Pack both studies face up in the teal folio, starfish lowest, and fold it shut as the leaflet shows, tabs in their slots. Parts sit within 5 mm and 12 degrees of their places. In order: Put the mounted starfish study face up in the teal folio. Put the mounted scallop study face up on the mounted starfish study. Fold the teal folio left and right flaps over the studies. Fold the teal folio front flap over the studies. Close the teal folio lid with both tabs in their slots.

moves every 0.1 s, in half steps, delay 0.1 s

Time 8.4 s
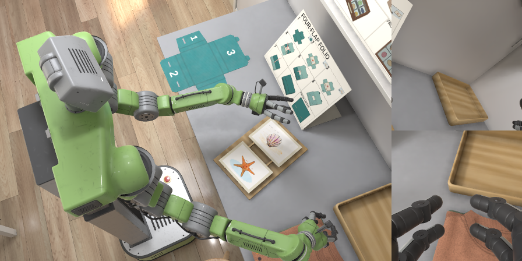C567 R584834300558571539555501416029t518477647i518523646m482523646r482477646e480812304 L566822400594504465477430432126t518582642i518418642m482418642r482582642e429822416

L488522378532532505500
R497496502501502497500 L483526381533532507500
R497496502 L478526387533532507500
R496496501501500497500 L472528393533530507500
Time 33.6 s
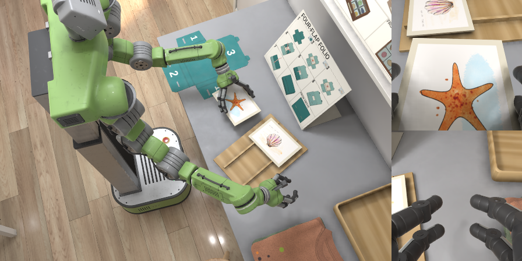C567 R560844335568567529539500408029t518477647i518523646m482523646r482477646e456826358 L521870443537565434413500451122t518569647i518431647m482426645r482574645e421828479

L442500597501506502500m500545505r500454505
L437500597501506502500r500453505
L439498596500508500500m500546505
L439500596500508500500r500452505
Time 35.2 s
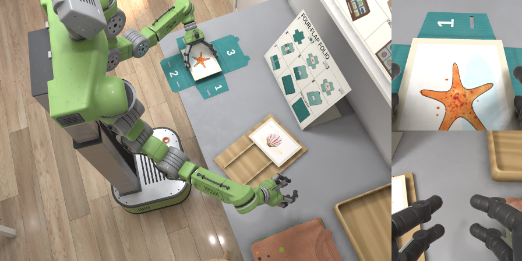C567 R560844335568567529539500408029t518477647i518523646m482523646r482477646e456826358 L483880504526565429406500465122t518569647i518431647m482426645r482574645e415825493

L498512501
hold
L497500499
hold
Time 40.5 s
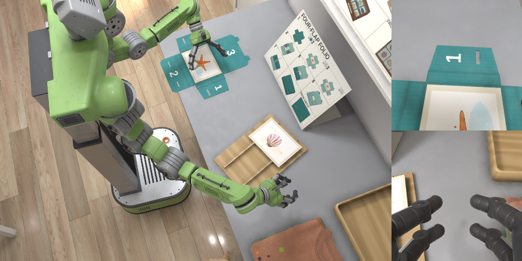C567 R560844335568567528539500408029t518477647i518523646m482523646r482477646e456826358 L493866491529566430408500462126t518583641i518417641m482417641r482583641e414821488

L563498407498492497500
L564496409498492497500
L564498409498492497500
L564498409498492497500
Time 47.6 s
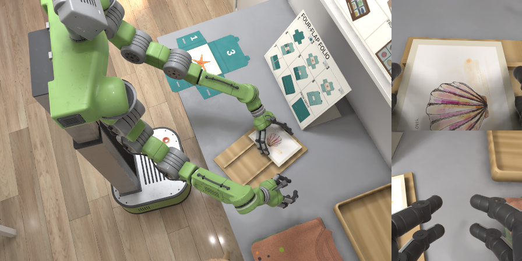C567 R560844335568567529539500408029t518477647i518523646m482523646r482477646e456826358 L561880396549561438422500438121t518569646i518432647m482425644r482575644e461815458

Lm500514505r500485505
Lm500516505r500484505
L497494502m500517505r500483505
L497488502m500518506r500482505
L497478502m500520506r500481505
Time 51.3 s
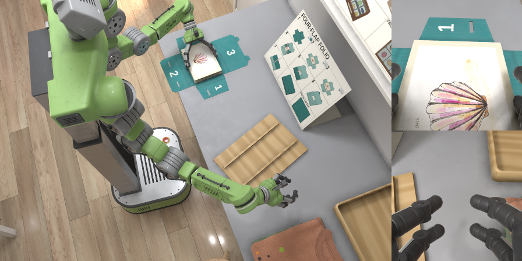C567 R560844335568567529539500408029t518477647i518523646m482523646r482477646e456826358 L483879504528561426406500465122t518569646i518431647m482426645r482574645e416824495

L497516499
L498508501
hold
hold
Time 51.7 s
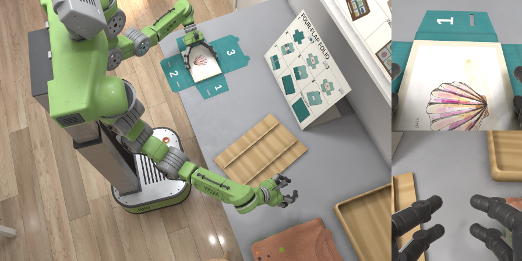C567 R560844335569567529539500408029t518477647i518523646m482523646r482477646e456826358 L483882504528561426406500465122t518569646i518431647m482426645r482574645e416825495

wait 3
L499500498
hold
hold
L498498501
hold
Lt500503500i500496500m500545507r500455507
Lt500509498i500491498m500538508r500462508
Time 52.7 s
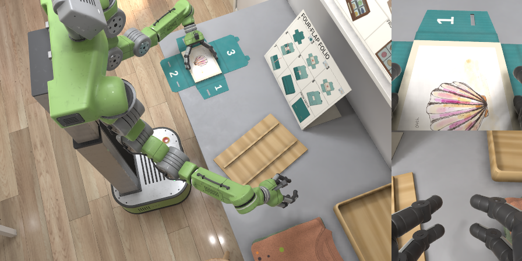C567 R560844335568567529539500408029t518477647i518523646m482523646r482477646e456826358 L483882504528561426406500465122t518569646i518431647m482426645r482574645e416825495

Lt500513495i500487495m500531507r500469507
Lm500529506r500470506
Lm500527506r500472506
Lm500526506r500474506
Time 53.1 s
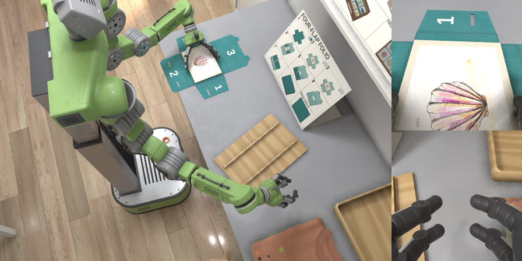C567 R560844335568567529539500408029t518477647i518523646m482523646r482477646e456826358 L483882504528561426406500465126t518582642i518418642m482426645r482575645e416825495

Lm500524506r500475506
Lm500522506r500477506
Lm500520505r500479505
Lm500518505r500481505
Lm500517504r500482504
Lm500515504r500484504
Lm500514504r500486504
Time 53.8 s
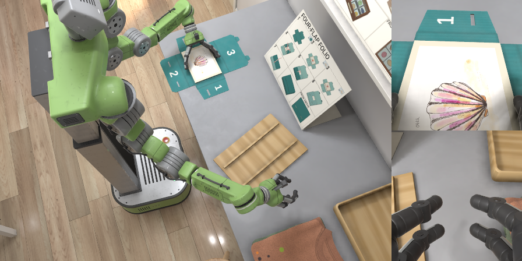C567 R560844335568567529539500408029t518477647i518523646m482523646r482477646e456826358 L483882504528561426406500465126t518583641i518417642m482425645r482575645e416825495

Lm500512504r500488504
Lm500511504r500490503
Lm500509503r500491503
Lm500508502r500493502
Lm500506502r500494502
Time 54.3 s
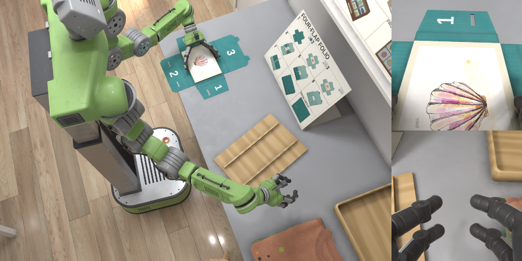C567 R560844335568567529539500408029t518477647i518523646m482523646r482477646e456826358 L483882504528561426406500465126t518583641i518417642m482425644r482575644e416825495

Lm500504502r500496502
Lm500503501r500497501
Lm500502501r500498501
Lm500501500r500499500
Lm500499500r500501500
Lm500498499r500502499
Lm500497499r500503499
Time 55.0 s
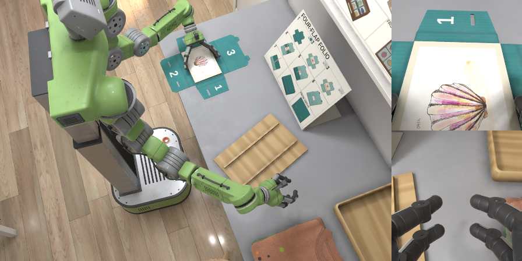C567 R560844335568567529539500408029t518477647i518523646m482523646r482477646e456826358 L483882504528561426406500465126t518583641i518417642m482423644r482577644e416825495

Lm500495498r500505498
Lm500495498r500505498
hold
hold
L498484501
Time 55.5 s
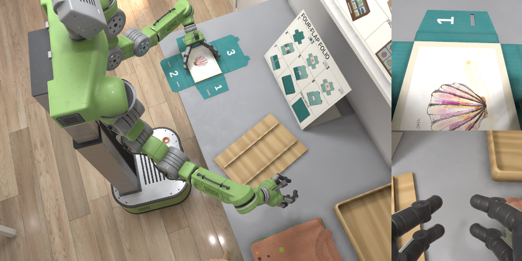C567 R560844335568567529539500408029t518477647i518523646m482523646r482477646e456826358 L483882504528562426406500465126t518583641i518417642m482418642r482582642e416825495

L498468501
L497448499
L497438499
L498442501
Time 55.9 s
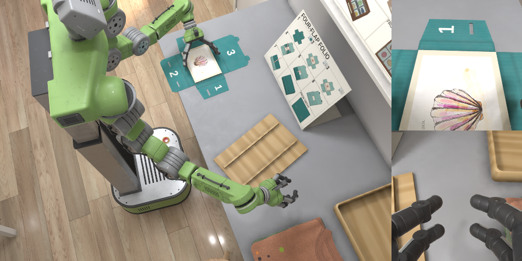C567 R560844335568567528539500408029t518477647i518523646m482523646r482477646e456826358 L483875504528562427406500465126t518583641i518417642m482417642r482583642e416823494

L500456500
L499476498
hold
hold
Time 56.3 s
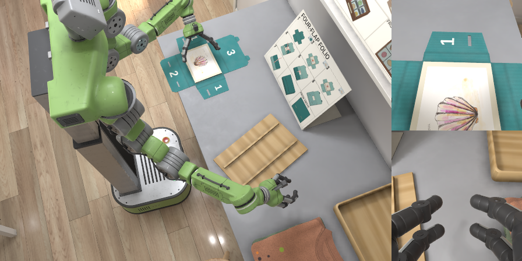C567 R560844335569567529539500408029t518477647i518523646m482523646r482477646e456826358 L483867504528562426406500465126t518583641i518417642m482417642r482583642e415818494

hold
R493500512498494501500 L502498499503500501500t500492505i500507504m500507504r500493504
R488504525497486502500 L508496497t500487505i500513505m500512505r500487505
R480508549492476503500 L511496495506502501500t500487504i500513504m500513504r500487504
R472512569491466504500 L513496494507502503500i500510502m500511502r500490502
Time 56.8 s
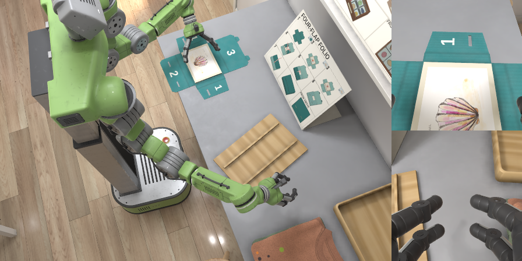C567 R559845338567568531543499410029t518477647i518523646m482523646r482477646e456826359 L484867504527563427406500465126t518576645i518423645m482423645r482577645e415818493

R466518585488458508500 L521494491511504502500t500498500i500510500m500511500r500490500
R464518591488454508500 L530490487514504503500t500499500i500512500m500512500r500488500
R466518593488454508500 L535490484517506503500t500496500i500512500m500512500r500489500
R464518591488454508500 L537490483517504503500t500491500i500512500m500512500r500488500
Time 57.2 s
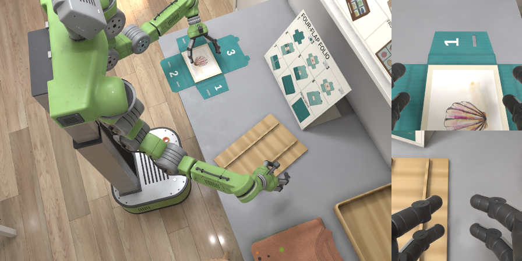C567 R552848354554573541565494424029t518477647i518523646m482523646r482477646e454827363 L489866502524568431405501468114t518568647i518439647m482439647r482561647e417818493

R464518591488454508500 L537490483518504505500t500489500i500512500m500512500r500488500
R464518594488452508500 L538488482518506505500t500490500i500512500m500512500r500488500
R464518594488452508500 L540488481518506505500t500491500i500512500m500512500r500488500
R464520594488452508500 L540490481518506505500t500491500i500512500m500512500r500488500
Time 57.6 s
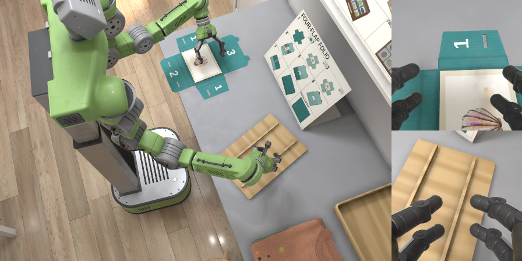C567 R545852373536579549586492449029t518477647i518523646m482523646r482477646e454826369 L497865499519577439404501472087t518556647i518453647m482454647r482547647e422817492

R464520594488454508500 L538488482519506504500t500490500i500512500m500512500r500488500
R467518594488454508500e514496532 L537488483518504505500t500490500i500512500m500512500r500488500
R464518594488454508500e515496533 L534490482517504503500t500490500i500512500m500512500r500488500
R466518593488454508500e518494534 L532492483517504503500t500489500i500505500m500505500r500495500
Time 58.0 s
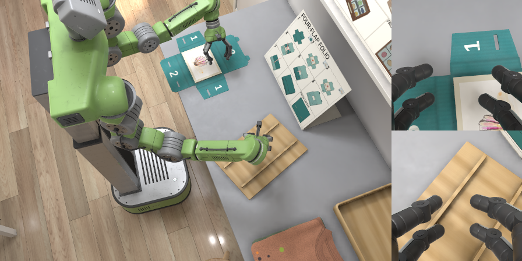C567 R537856392516585550598493480029t518477647i518523646m482523646r482477646e455825375 L505863495513585449403500476060t518544647i518468647m482468647r482532647e428815492

R466516590488456508500e516490535 L524492486513504501500t500488500i500505500m500505500r500495500
R471514582488460508500e518490534 L516494492508502502500t500488500i500503500r500496500
R476510562492470506500e515492526 L510496493506502501500t500498499i500504499m500504499r500496499
R483508540495480503500e509496518 L508496494506502501500t500495498i500511497m500510497r500489497
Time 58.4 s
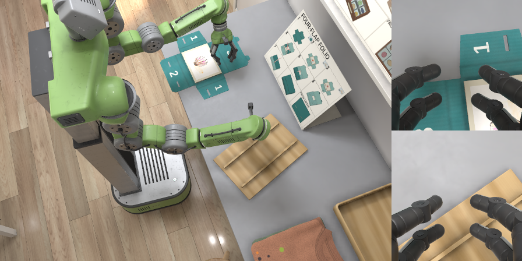C567 R530860410497590544599498512029t518477647i518523646m482523646r482477646e458824382 L511862493510590457402500478038t518529647i518475647m482476647r482525647e433814491

R491502518e504498509 L507496496t500495500i500501500m500501500r500499500
Re504500502 Lt500494499i500504499m500505499r500495499
L497498499t500501501i500495502m500495502r500505502
Lt500500501m500496501r500504501
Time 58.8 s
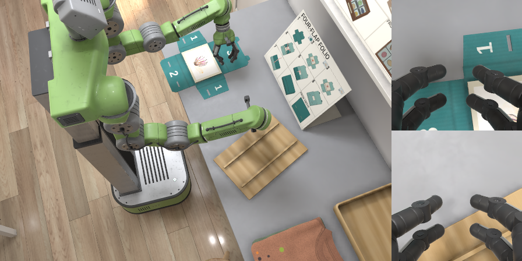C567 R528861415491591541598500521029t518477647i518523646m482523646r482477646e459824384 L512862492509591459402500479027t518523646i518481645m482481646r482519646e435813491

B500501500
R497500499 Li500499500 B495506503
B487515508
B477526514
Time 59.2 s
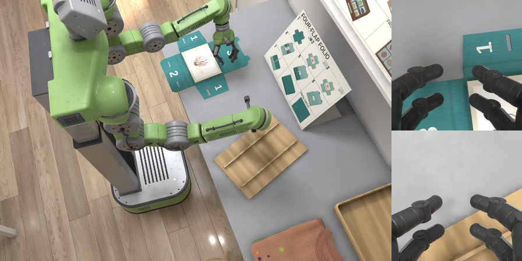C567 R528862416491591541598500521029t518477647i518523646m482523646r482477646e458824385 L512862493509591459402500479030t518523647i518477647m482477647r482523647e434813491

B470536519
B463544522
B459548525
B458549525
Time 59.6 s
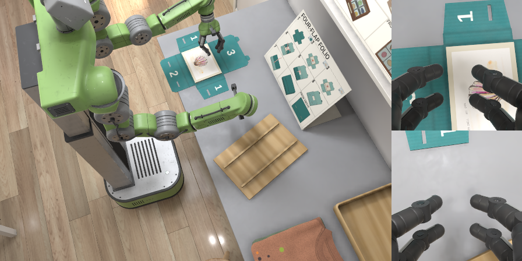C567 R514862433489591541597500525029t518477647i518523646m482523646r482477646e445824399 L494862509511591459403500474030t518523647i518477647m482477647r482523647e416814504

B459547525
B463543522
B469535519
B478526514
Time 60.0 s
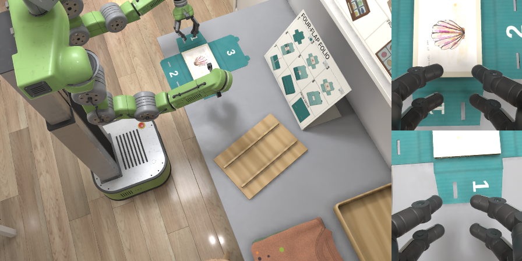C567 R492861457487591540595500532029t518477647i518523646m482523646r482477646e427824417 L467862532514590460405500467030t518523647i518477647m482477647r482523647e390814520

B487515508
hold
hold
hold
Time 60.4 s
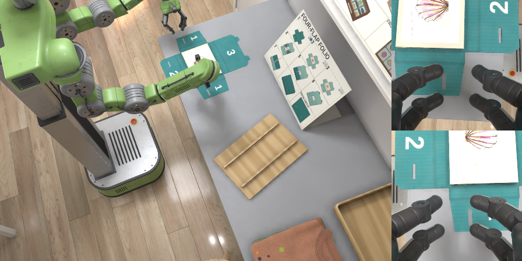C567 R483861466486591539594500535029t518477647i518523646m482523646r482477646e420824424 L455861540515590460406500465030t518523647i518477647m482477647r482523647e380814526

hold
hold
hold
hold
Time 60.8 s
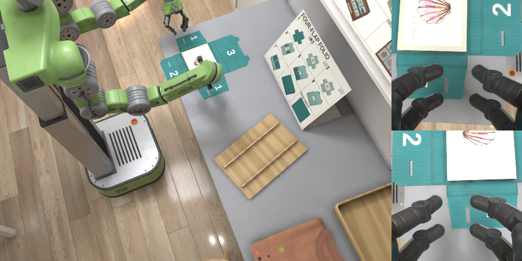C567 R484862465485591540594500535029t518477647i518523646m482523646r482477646e420824424 L457862539515591461406500465030t518523647i518477647m482477647r482523647e380814526

hold
hold
hold
R499512498 L499512498
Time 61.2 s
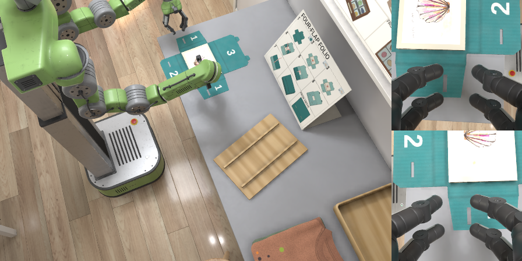C567 R484862465486591539594500535029t518477647i518523646m482523646r482477646e420824424 L457862539515591460406500465030t518523647i518477647m482477647r482523647e380814526

R497528499 L497528499
R499556498 L499556498
R503574498 L502574496
R503574498 L502576496
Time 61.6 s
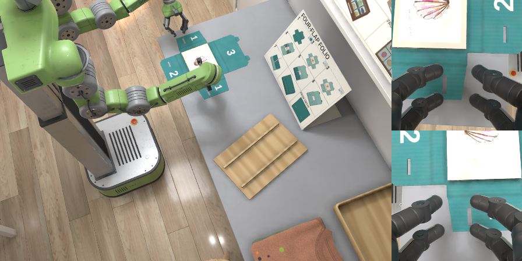C567 R484868465485591539594500535029t518477647i518523646m482523646r482477646e419827424 L457868539515591460406500465030t518523647i518477647m482477647r482523647e380816526

R502562499 L502562499
R499546498 L497544499
R496532498 L496530501
R496518498 L497518499
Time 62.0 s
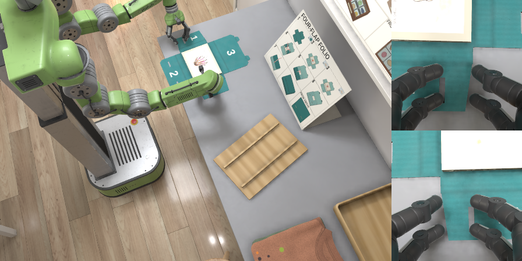C567 R485881465485591540594501535029t518477647i518523646m482523646r482477646e419832424 L457881538514591460406500465030t518523647i518477647m482477647r482523647e380822526

R497510499 L499510498
hold
hold
hold
